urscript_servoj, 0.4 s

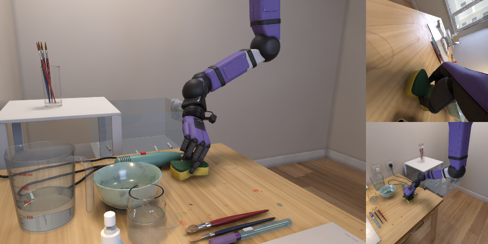R joints -81 -14 84 -55 -37 -60, -148 284 23, -1 40 -91, -100 0 2, 7, tips 14 28 121, 16 67 122, 7 32 76, -8 29 69, -16 30 60. Torso joints 517. Camera -819 601 327, 89 -39 -23, -40 -92 2
servoj([-1.4164, -0.2515, 1.4718, -0.9590, -0.6418, -1.0397])
rq_move(236)
set_thumb([0.014, 0.028, 0.121])
set_index([0.016, 0.067, 0.122])
set_middle([0.007, 0.032, 0.076])
set_ring([-0.008, 0.029, 0.069])
set_little([-0.016, 0.030, 0.060])
set_torso([0.517])

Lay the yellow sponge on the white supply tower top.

servoj([-1.4133, -0.2874, 1.6431, -1.0148, -0.7071, -0.8861])
rq_move(255)
set_thumb([0.015, 0.033, 0.121])
set_index([0.015, 0.065, 0.123])
set_middle([0.007, 0.033, 0.075])
set_ring([-0.009, 0.030, 0.067])
set_little([-0.016, 0.031, 0.061])
